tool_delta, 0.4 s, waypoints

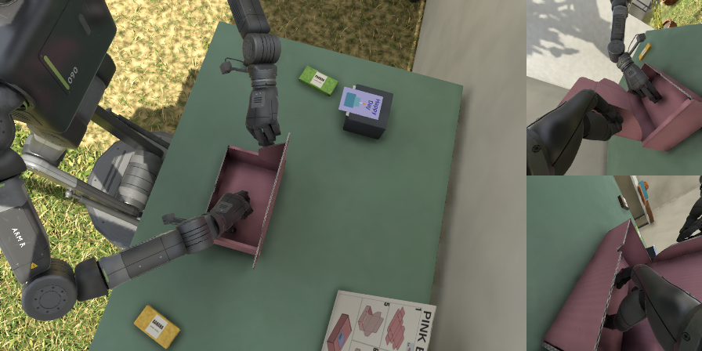R -31 1134 274, 34 94 -9, 35 -4 94, 59, tips 16 10 124, 23 83 125, 7 84 125, -9 40 66, -21 39 60. L 44 975 424, 35 82 -44, 34 33 88, 0, tips 15 -40 125, 24 -50 126, 6 -49 125, -10 -40 64, -22 -39 57. Base. Camera 1153, 3 94 33, 100 -3 0

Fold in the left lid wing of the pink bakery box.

R507499510500501500485t506512500i501494500m500499500l500500500 L489463509487480505500t501497499i499501499m500501499r500500500l500500500 B500500500
